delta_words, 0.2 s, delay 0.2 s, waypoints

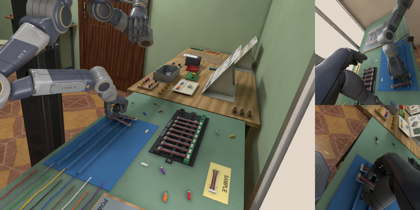R -127 470 801, 1 100 2, 37 -2 93, 3, tips 18 34 106, 18 58 108, 7 45 62, -10 43 56, -22 42 51. L -82 172 933, 1 97 -26, -5 26 97, 96, tips 15 12 123, 21 -106 124, 4 -106 125, -13 -107 122, -28 -104 102. Base. Camera 490, 5 44 90, 99 -12 0

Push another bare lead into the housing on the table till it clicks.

R up 6 close 3t501508496i501493496m500500500r500500500l501499501 L right 0 B500500500
